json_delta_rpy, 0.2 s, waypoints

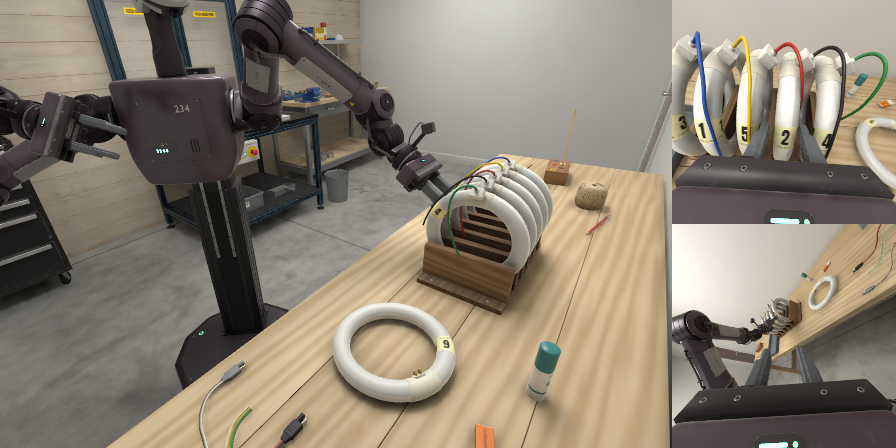R 404 -10 338, 13 95 -30, 46 -32 -83, 36. L 391 646 160, 58 58 -57, 71 -70 1, 40. Camera 1056 348 467, -89 6 -45, 9 100 -5

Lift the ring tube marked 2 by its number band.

{"right": {"position": {"x": 0.3, "y": 0.1, "z": -0.1}}, "left": {"position": {"x": 0.3, "y": -0.1, "z": 0.0}, "rotation": {"roll": 0.0, "pitch": 0.0, "yaw": 0.2}, "grip": 0.00}}
